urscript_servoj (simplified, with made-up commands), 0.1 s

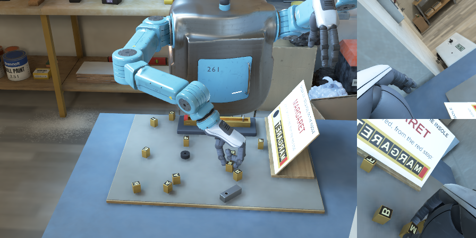R joints 105 24 -91 67 104 -56 -22, 652 -69 40, 0 0 -100, 48 88 0, 8, tips 15 31 124, 16 63 125, 6 43 74. L joints 141 21 -90 61 90 -90 40, 627 149 347, 0 0 -100, -100 0 0, 96, tips 15 12 123, 21 -106 124, 4 -106 125. Torso joints 187. Camera 1634 -278 816, -84 6 -53, 9 100 -3
right: servoj([1.8413, 0.4206, -1.5814, 1.1762, 1.8181, -0.9747, -0.3818])
right: rq_move(235)
right: set_thumb([0.015, 0.031, 0.124])
right: set_index([0.016, 0.063, 0.125])
right: set_middle([0.006, 0.043, 0.074])
left: servoj([2.4667, 0.3623, -1.5720, 1.0570, 1.5763, -1.5758, 0.6953])
left: rq_move(0)
left: set_thumb([0.015, 0.012, 0.123])
left: set_index([0.021, -0.106, 0.124])
left: set_middle([0.004, -0.106, 0.125])
set_torso([0.187])

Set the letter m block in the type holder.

right: servoj([1.8571, 0.4279, -1.5557, 1.1788, 1.8448, -1.0196, -0.4270])
right: rq_move(255)
right: set_thumb([0.016, 0.043, 0.120])
right: set_index([0.017, 0.052, 0.121])
right: set_middle([0.006, 0.043, 0.072])
